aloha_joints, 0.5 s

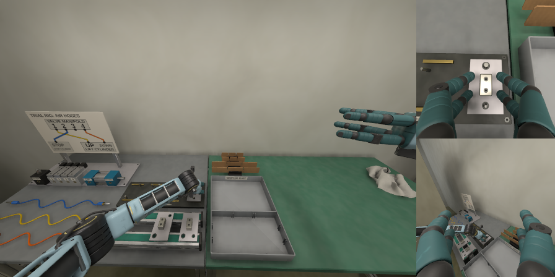R joints 32 46 25 111 -72 80 -102, 467 -291 1385, 57 82 -7, 80 -57 -18, 112, tips 19 -66 131, 19 66 131, -19 66 131, -19 -66 131. L joints 52 22 -65 76 -152 68 -35, 630 116 914, 53 3 -85, 6 -100 1, 35, tips 19 25 131, 19 -26 131, -19 -31 131, -19 28 131. Torso joints 791. Base. Camera 144 5 1515, 86 7 -51, 8 -100 0
[0.901, 0.384, -1.129, 1.322, -2.644, 1.195, -0.614, 0.31, 0.019, 0.025, 0.131, 0.019, -0.026, 0.131, -0.019, -0.031, 0.131, -0.019, 0.028, 0.131, 0.550, 0.807, 0.437, 1.934, -1.261, 1.392, -1.780, 1.00, 0.019, -0.066, 0.131, 0.019, 0.066, 0.131, -0.019, 0.066, 0.131, -0.019, -0.066, 0.131, 0.791, 0.000, 0.000, 0.000]

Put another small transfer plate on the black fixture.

[0.879, 0.612, -1.077, 1.742, -2.579, 1.394, -0.545, 0.32, 0.019, 0.025, 0.131, 0.019, -0.026, 0.131, -0.019, -0.027, 0.131, -0.019, 0.026, 0.131, 0.550, 0.807, 0.439, 1.937, -1.261, 1.392, -1.778, 1.00, 0.019, -0.066, 0.131, 0.019, 0.066, 0.131, -0.019, 0.066, 0.131, -0.019, -0.066, 0.131, 0.791, 0.000, 0.000, 0.000]
